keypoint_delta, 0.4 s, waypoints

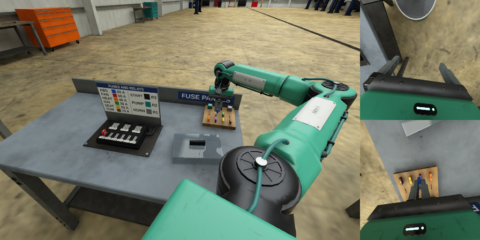R 196 459 695, 0 100 1, -98 0 20, 7. L -441 204 11, 0 100 0, -53 0 -85, 110. Base. Head -58 37. Camera 576, 0 61 80, 100 0 0

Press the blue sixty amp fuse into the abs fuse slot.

R368500416493500501506500498 L500500500 B500500500
